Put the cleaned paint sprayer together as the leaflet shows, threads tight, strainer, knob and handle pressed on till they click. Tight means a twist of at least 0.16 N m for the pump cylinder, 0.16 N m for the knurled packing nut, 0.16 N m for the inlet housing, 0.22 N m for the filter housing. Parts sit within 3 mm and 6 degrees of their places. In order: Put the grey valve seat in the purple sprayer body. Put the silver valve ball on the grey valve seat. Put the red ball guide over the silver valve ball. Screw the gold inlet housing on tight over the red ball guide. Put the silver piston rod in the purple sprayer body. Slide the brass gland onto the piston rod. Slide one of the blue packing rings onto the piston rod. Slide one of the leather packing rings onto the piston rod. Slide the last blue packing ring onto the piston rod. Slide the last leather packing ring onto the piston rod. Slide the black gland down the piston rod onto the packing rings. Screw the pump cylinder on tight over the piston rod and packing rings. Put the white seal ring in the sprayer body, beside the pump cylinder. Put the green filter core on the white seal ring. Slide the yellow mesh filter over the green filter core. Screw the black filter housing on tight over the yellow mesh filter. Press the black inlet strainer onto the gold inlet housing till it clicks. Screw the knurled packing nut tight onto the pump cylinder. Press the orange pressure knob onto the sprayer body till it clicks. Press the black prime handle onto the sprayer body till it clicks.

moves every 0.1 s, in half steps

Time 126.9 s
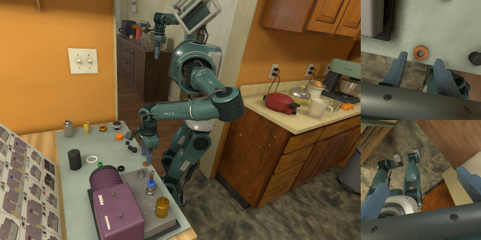C529 R473571575500600500498500600110e517514635 L482643415500600500450500587043e542557382

hold
hold
L500512500
L500524500
L500532500
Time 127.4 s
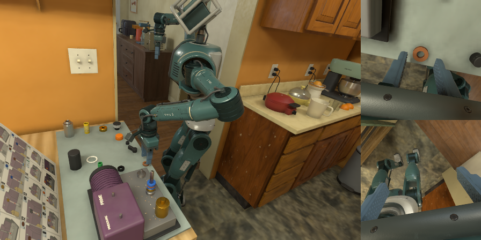C529 R473571575500600500498500600110e517514635 L482646416500600500450499587043e541557382

L500530498
L500524500
L500514500
L500508500
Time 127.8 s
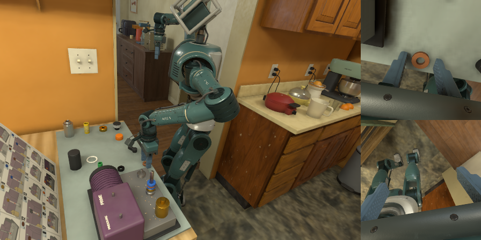C529 R473571575500600500498500600110e517514635 L482650416500600500450499587043e538558381

hold
L500500500
L500498500500500500479
hold
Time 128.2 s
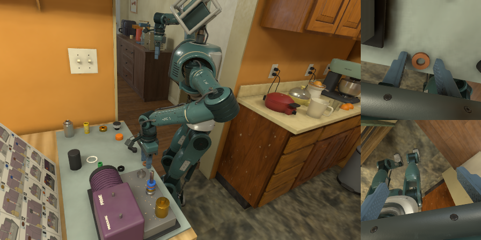C529 R473571575500600500498500600110e517514635 L482651415500600500450499587039e538558381

L500500500
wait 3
L500500500500500500495
hold
hold
L500486500
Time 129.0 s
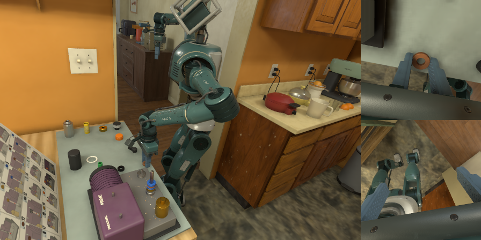C529 R473571575500600500498500600110e517514635 L482651415499600500450499587027e538558381

L500468498
L501440492
L504420481e558500516
L510416457
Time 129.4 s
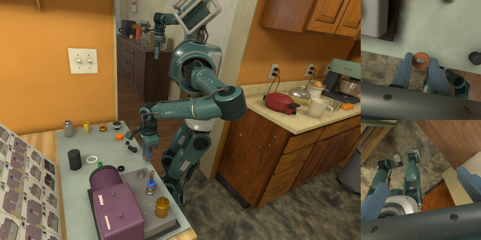C529 R473571575500600500498500600110e517514635 L482639413499600500450499587027e546557383

L515424434
L518432418
L517436414e547498523
L517438412e538506520
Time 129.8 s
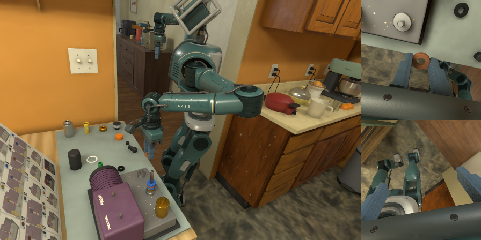C529 R473571575500600500498500600110e517514635 L486624398499600500450499587027e560556389

L517438412
L519442412
L517446412
L516466418e500502500
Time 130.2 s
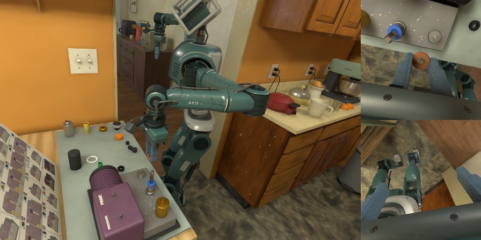C529 R473571575500600500498500600110e517514635 L489613382499600500450499587027e564556391

L515484430
L509496449
L507500469
L503500486
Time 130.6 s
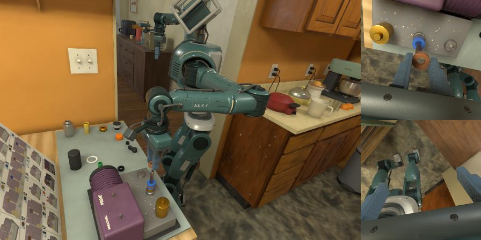C529 R473571575500600500498500600110e517513635 L492610368499600500450499587027e564556391

hold
hold
hold
L500508500
L502518500
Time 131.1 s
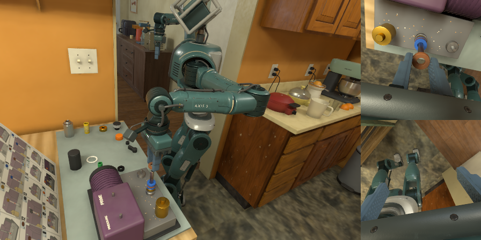C529 R473571575500600500498500600110e517513635 L492610367500600500450500587027e564556391

L502522500
L500522500
L500520500
L500520500
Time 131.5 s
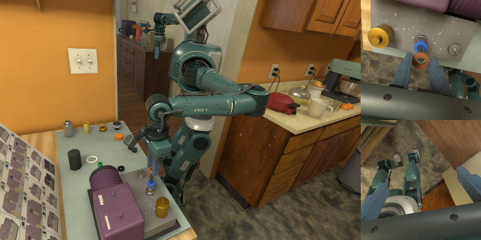C529 R473571575500600500498500600110e517513635 L492615367500600500450500587027e564556391

L500530500
L500540500
L500544500e494510497
L500538500
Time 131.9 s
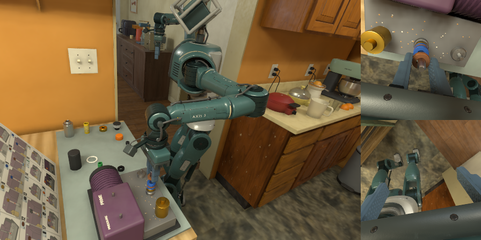C529 R473571575500600500498500600110e517514635 L492623367500600500450500587027e563557391

L500526500
L500516500
hold
L500502500
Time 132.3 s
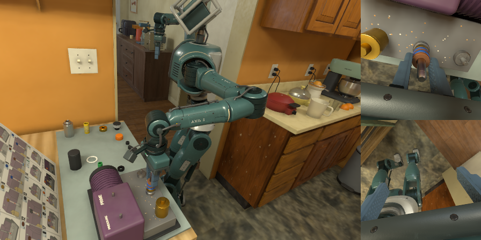C529 R473571575500600500498500600110e517514635 L492627367499600500450500587027e563557391

hold
hold
L500502500500500500514
hold
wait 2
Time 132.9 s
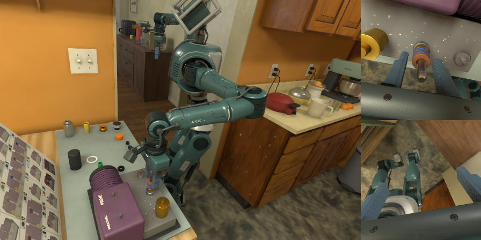C529 R473571575500600500498500600110e517514635 L492627367499600500450500587041e563557391

L500492500
L500480500
L500458500
L500430500
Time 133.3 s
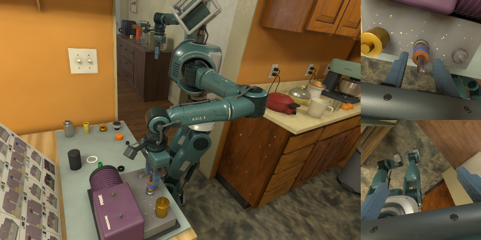C529 R473571575500600500498500600110e517514635 L492622367499600500450500587041e563557391

L487428513500494498503e498498498
L466448540500486498500e479504488
L446484558500482500500
L438520565500480500500
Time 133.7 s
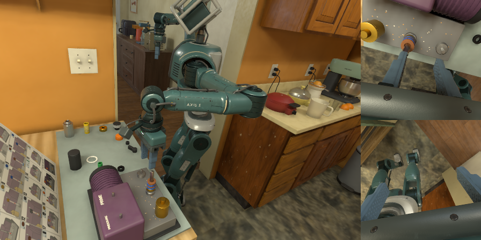C529 R473571575500600500498500600110e517514635 L486612374500600500443500582044e560556389

L440546564502480500500
L442556564502482500500
L444560562500482500500
L444562560500482500500
